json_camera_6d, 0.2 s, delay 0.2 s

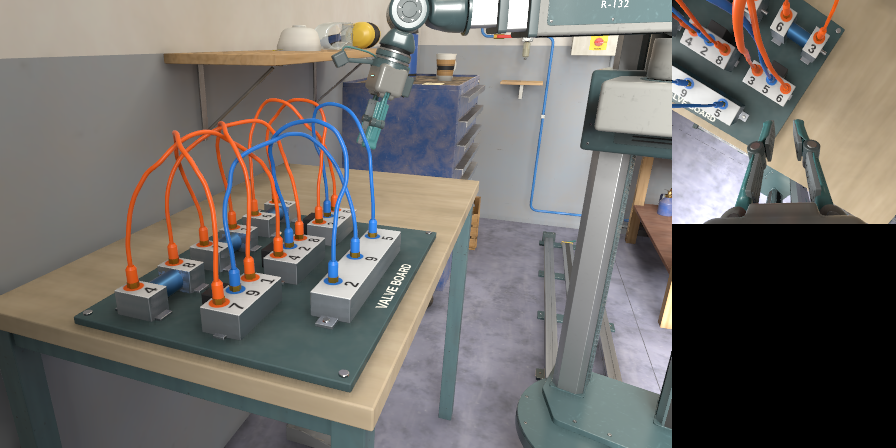R 59 -159 943, -29 92 26, -23 -33 92, 24. Base. Camera 355, 0 -94 -34
{"arm": {"position": [0.059, -0.159, 0.943], "rotation": [-0.931, -0.203, -0.304, -0.228, -0.328, 0.917], "gripper": 0.024}, "base": [0.000, 0.000, 0.000]}

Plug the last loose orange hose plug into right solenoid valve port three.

{"arm": {"position": [0.085, -0.184, 0.960], "rotation": [-0.945, -0.141, -0.296, -0.237, -0.330, 0.914], "gripper": 0.024}, "base": [0.000, 0.000, 0.000]}
